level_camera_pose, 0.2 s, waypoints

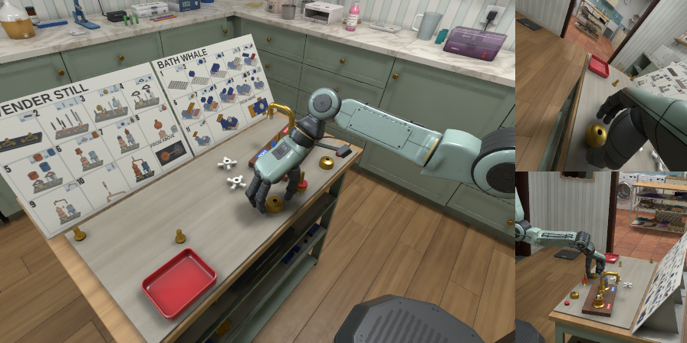R 64 525 503, 0 100 0, -89 0 -46, 60, tips 19 16 148, 31 95 150, 8 94 149, -13 49 73. Base. Camera 561, 2 65 76, 100 -4 0
R516631376500600500411500454060t500500500i500500500m500500500r500500500 B500500500

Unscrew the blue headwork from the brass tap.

R516624377500600500409500459062i500501500m500502500r500499506
